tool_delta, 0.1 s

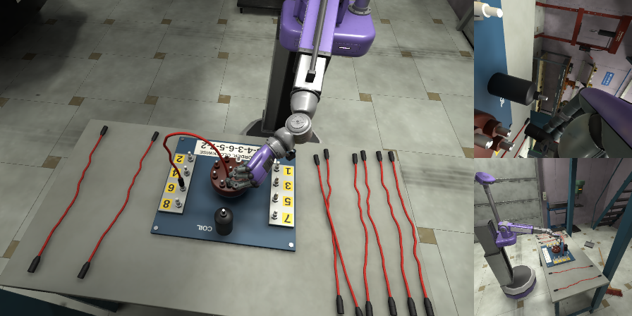R -1 666 396, -87 48 8, -11 -5 -99, 6, tips 15 36 122, 23 58 122, 7 57 123, -8 29 64, -17 31 56. Base. Camera 823, 2 82 57, 100 -2 0

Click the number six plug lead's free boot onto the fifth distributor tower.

R491483514500490495494t503520491i499491497m498489495r500500499l501500501 B500500500
